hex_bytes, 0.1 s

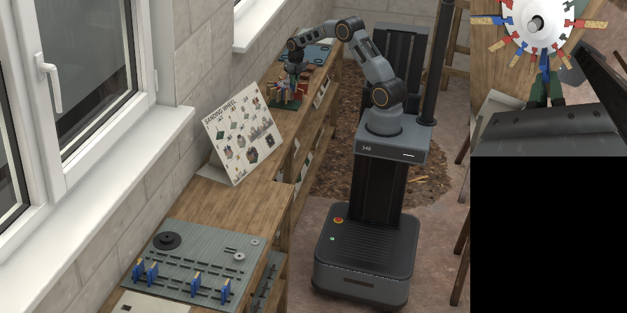R 284 1278 2740, 0 100 0, 95 0 33, 10. Base. Camera 1437, 0 53 85, 100 0 0

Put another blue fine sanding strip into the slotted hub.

801802886800800800FFF800800800
